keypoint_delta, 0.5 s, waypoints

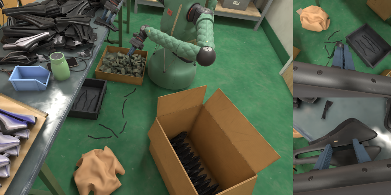R -242 740 1450, -48 78 -41, -67 -2 74, 50. L -46 886 1237, -53 67 -52, -62 11 78, 2. Camera 1506, 7 73 68, 100 -9 0

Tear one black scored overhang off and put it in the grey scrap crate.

R494515500511503498504505503 L500500500502500496497501503
